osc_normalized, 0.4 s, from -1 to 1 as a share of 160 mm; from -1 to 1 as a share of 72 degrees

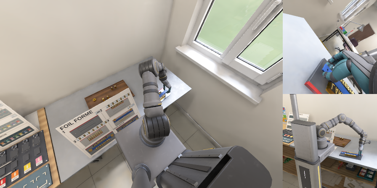R 286 -342 37, -6 8 -99, -99 -11 6, 17, tips 13 24 104, 20 54 106, 5 55 105. Base. Head -34 58. Camera -3 119 766, 44 -30 -84, -57 -82 0

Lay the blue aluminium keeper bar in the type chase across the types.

[0.008, 0.000, -0.016, 0.004, -0.003, 0.000, 0.94, 0.000, 0.000, 0.000, 0.000, 0.000, 0.000, 0.000, 0.000, 0.000, 0.000, 0.000, 0.000, 0.000, 0.000]
